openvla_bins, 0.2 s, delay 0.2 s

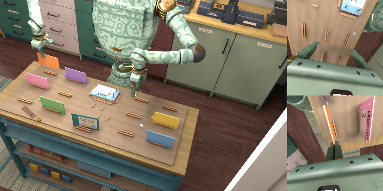R -608 -249 1567, -10 69 72, -31 66 -68, 3. L -39 -42 1397, -9 69 72, 30 -67 68, 110. Base. Camera 1166, 10 -69 -72

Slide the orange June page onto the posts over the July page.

154 135 110 140 149 132 0 128 128 128 128 128 128 255 128 128 128
